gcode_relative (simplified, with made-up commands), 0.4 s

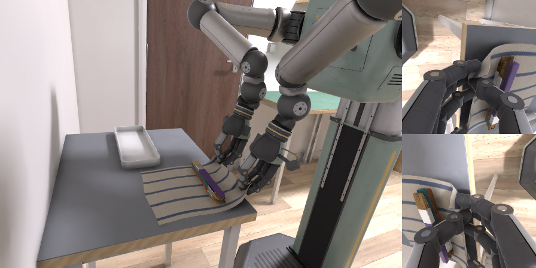R 401 -70 34, 35 7 -94, -94 2 -35, 0, tips 0 -6 144, 23 -7 144, 0 8 150, -23 -5 144. L 403 75 35, 35 -6 -93, 94 3 35, 0, tips 0 9 146, 23 6 143, 0 -8 149, -23 3 145. Base. Camera 751 528 380, -38 -85 -36, -92 37 9

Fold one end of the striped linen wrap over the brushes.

T1 G91 G1 X7.0 Y0.7 Z7.3 A-0.4 B1.8 C0.6 S0.0
T2 G91 G1 X6.3 Y0.2 Z7.2 A0.5 B2.2 C0.0 S0.0
